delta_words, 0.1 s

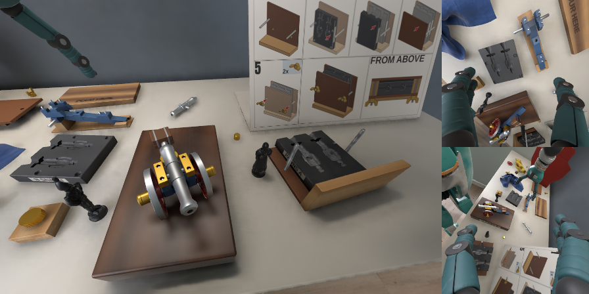R 99 -99 226, -78 62 -7, -38 -38 84, 126, tips 0 -75 145, 12 74 147, -12 74 147. L -266 101 229, 1 100 0, 35 0 94, 126, tips 0 75 145, 12 -74 147, -12 -74 147. Base. Head 20 45. Camera 224, 0 71 71, 100 0 0

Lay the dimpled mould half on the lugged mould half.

R left 14 up 35 away 13 tipnear 7 cw 11 tipleft 7t500500500i500500500m500500500 L left 16 down 33 near 25 ccw 12
